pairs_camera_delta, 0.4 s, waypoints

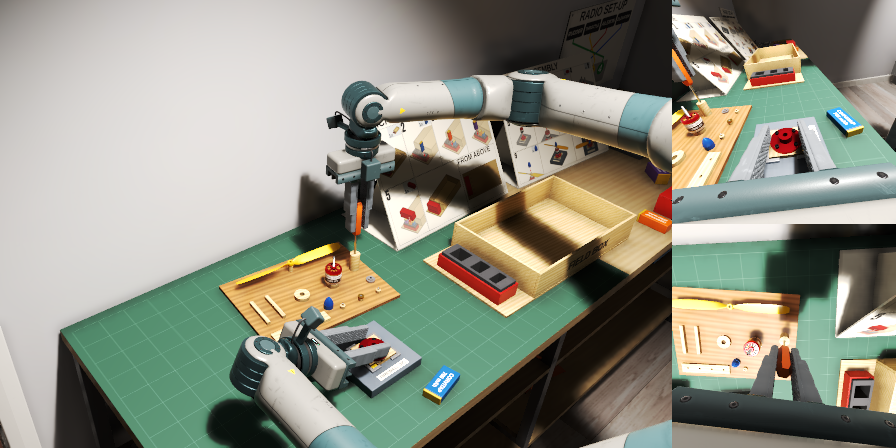R 43 -2 1283, -4 83 55, 86 -25 44, 20. L 63 206 1103, 68 -1 73, 66 44 -61, 45. Base. Camera 835, 5 -83 -56

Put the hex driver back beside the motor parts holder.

R: position x=+0 y=+1 z=+2 rotation rx=+0.1 ry=+0.0 rz=+0.1 grip=-20 | L: position x=+0 y=+0 z=+0 | base forward=+0 left=+0 turn_left=+0.0
